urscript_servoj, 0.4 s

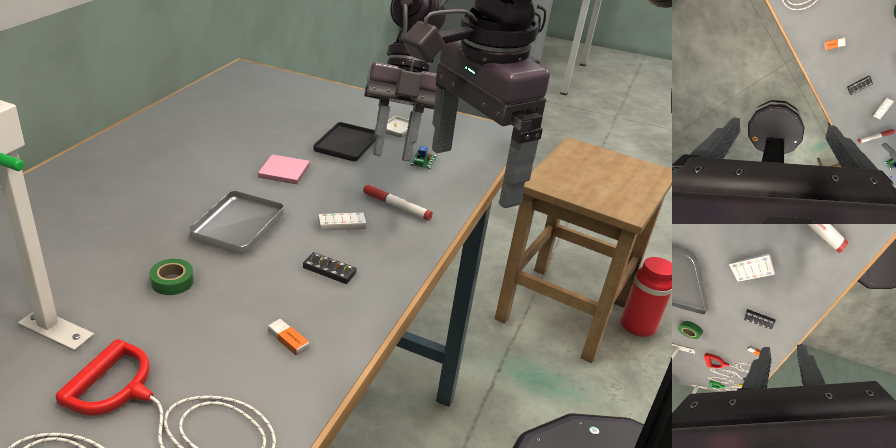R joints 34 100 -45 123 -48 11 55, 424 -326 164, 34 38 -86, -88 46 -14, 33. L joints 144 -9 -140 84 -33 58 -171, 511 -31 309, 0 0 -100, 0 -100 0, 110. Torso joints 757. Camera 929 468 655, -38 -74 -56, -90 44 4
servoj([0.5959, 1.7462, -0.7905, 2.1496, -0.8306, 0.1983, 0.9675]) # right
rq_move(179) # right
servoj([2.5095, -0.1500, -2.4417, 1.4613, -0.5810, 1.0160, -2.9923]) # left
rq_move(0) # left
set_torso([0.757])

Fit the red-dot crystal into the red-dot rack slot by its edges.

servoj([0.8235, 1.1992, -0.8159, 1.8418, -1.3816, -0.1179, 0.4627]) # right
servoj([2.5078, -0.1479, -2.4417, 1.4645, -0.5808, 1.0122, -2.9922]) # left
set_torso([0.759])
